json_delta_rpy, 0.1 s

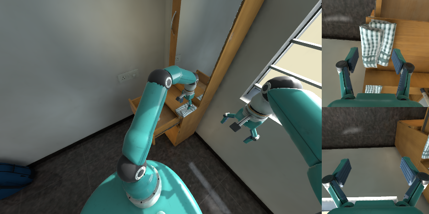R 483 69 1037, 0 0 -100, 0 100 0, 96. L 546 402 849, 0 0 -100, -4 100 0, 68. Camera 104 64 1460, 35 53 -77, 83 -55 0

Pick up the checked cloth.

{}
